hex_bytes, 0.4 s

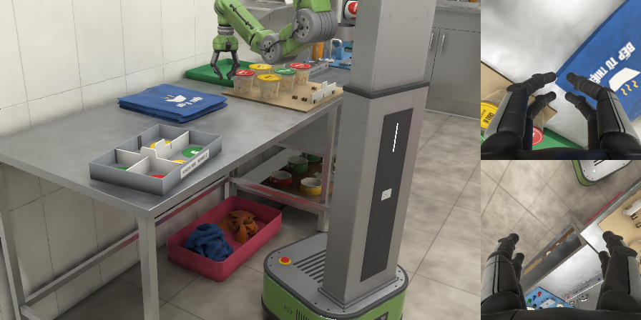R 624 401 2161, 0 100 0, -98 0 -22, 126, tips 18 -74 147, 18 74 147, -18 74 147, -18 -74 147. L -46 478 1859, -1 100 -1, -99 -1 -12, 15, tips 18 16 147, 18 -15 146, -18 -15 147, -18 15 147. Base. Camera 610, 1 40 91, 100 -2 0

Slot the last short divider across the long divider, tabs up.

8008008008008008000008008008008008008008008008008008008005542D47FA7FD7F9A6CE22800800800800800800800800800800800800800800800
